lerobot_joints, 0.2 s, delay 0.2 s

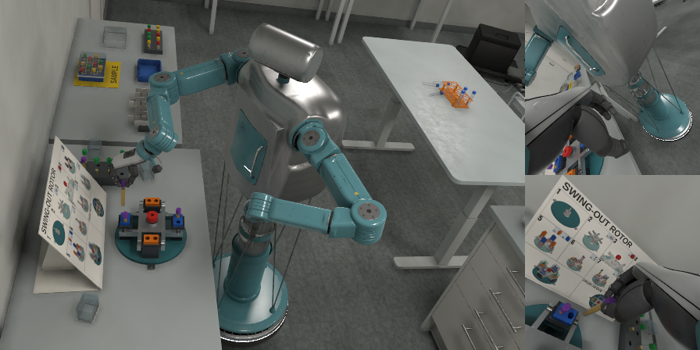R joints 82 5 -85 81 39 -101 99, 545 -21 214, 3 -3 -100, 88 -48 4, 8, tips 16 35 124, 21 58 124, 4 57 126. L joints 54 89 -63 133 117 -69 -76, 240 275 203, 0 0 -100, 36 93 0, 53, tips 15 -13 124, 21 -81 125, 4 -81 125. Torso joints 405. Base. Camera 894 1137 1329, -46 -61 -64, -87 47 18
{"right_j1.pos": 82.2, "right_j2.pos": 5.2, "right_j3.pos": -84.6, "right_j4.pos": 80.8, "right_j5.pos": 39.3, "right_j6.pos": -100.9, "right_j7.pos": 98.6, "right_grip.pos": 8, "right_thumb_x.pos": 15.8, "right_thumb_y.pos": 34.8, "right_thumb_z.pos": 123.6, "right_index_x.pos": 21.2, "right_index_y.pos": 57.9, "right_index_z.pos": 124.4, "right_middle_x.pos": 3.8, "right_middle_y.pos": 57.5, "right_middle_z.pos": 125.6, "left_j1.pos": 54.4, "left_j2.pos": 88.5, "left_j3.pos": -63.4, "left_j4.pos": 132.8, "left_j5.pos": 117.0, "left_j6.pos": -68.8, "left_j7.pos": -75.8, "left_grip.pos": 55, "left_thumb_x.pos": 15.2, "left_thumb_y.pos": -12.9, "left_thumb_z.pos": 124.4, "left_index_x.pos": 21.5, "left_index_y.pos": -81.0, "left_index_z.pos": 125.2, "left_middle_x.pos": 4.3, "left_middle_y.pos": -81.2, "left_middle_z.pos": 125.4, "t1.pos": 405.0, "forward.pos": 0.0, "left.pos": 0.0, "turn_left.pos": 0.0}

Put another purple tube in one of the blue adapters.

{"right_j1.pos": 82.1, "right_j2.pos": 1.7, "right_j3.pos": -86.7, "right_j4.pos": 77.7, "right_j5.pos": 38.8, "right_j6.pos": -97.5, "right_j7.pos": 97.9, "right_grip.pos": 0, "right_thumb_x.pos": 14.8, "right_thumb_y.pos": 44.6, "right_thumb_z.pos": 120.4, "right_index_x.pos": 20.6, "right_index_y.pos": 53.3, "right_index_z.pos": 122.6, "right_middle_x.pos": 4.6, "right_middle_y.pos": 51.0, "right_middle_z.pos": 122.7, "left_j1.pos": 54.4, "left_j2.pos": 88.6, "left_j3.pos": -63.4, "left_j4.pos": 132.8, "left_j5.pos": 117.0, "left_j6.pos": -68.8, "left_j7.pos": -75.9, "left_grip.pos": 55, "left_thumb_x.pos": 15.0, "left_thumb_y.pos": -12.5, "left_thumb_z.pos": 124.4, "left_index_x.pos": 21.5, "left_index_y.pos": -81.4, "left_index_z.pos": 125.2, "left_middle_x.pos": 4.4, "left_middle_y.pos": -81.8, "left_middle_z.pos": 125.4, "t1.pos": 404.9, "forward.pos": 0.1, "left.pos": 0.0, "turn_left.pos": 0.0}
